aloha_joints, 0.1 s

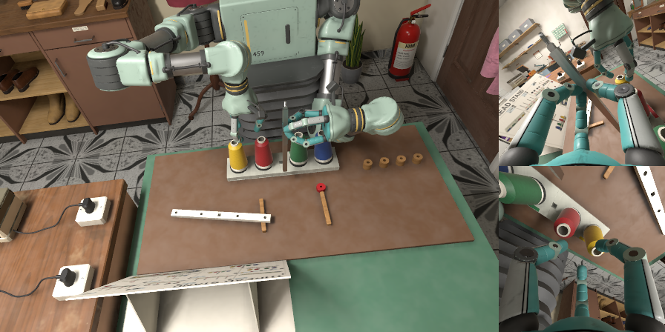R joints 107 33 -95 131 -108 101 -28, 350 -114 183, -1 0 -100, 7 -100 0, 49, tips 0 -33 146, 28 16 147, -28 16 147. L joints 33 -14 19 113 -156 148 172, 441 2 257, -1 -100 -1, -100 1 0, 5, tips 0 16 145, 2 -6 145, -8 -6 143. Torso joints 330. Base. Camera 1073 -62 878, -64 -5 -76, 6 99 -12
[0.582, -0.240, 0.327, 1.977, -2.719, 2.587, 3.010, 0.04, 0.000, 0.016, 0.145, 0.002, -0.006, 0.145, -0.008, -0.006, 0.143, 1.866, 0.568, -1.665, 2.285, -1.882, 1.761, -0.496, 0.35, 0.000, -0.033, 0.146, 0.028, 0.016, 0.147, -0.028, 0.016, 0.147, 0.330, 0.000, 0.000, 0.000]

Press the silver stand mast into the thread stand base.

[0.582, -0.237, 0.329, 1.980, -2.722, 2.590, 3.016, 0.16, 0.000, -0.010, 0.129, -0.025, 0.015, 0.117, 0.017, 0.010, 0.122, 1.862, 0.568, -1.690, 2.290, -1.891, 1.735, -0.484, 0.35, 0.000, -0.033, 0.146, 0.028, 0.016, 0.147, -0.028, 0.016, 0.147, 0.337, 0.000, 0.000, 0.001]
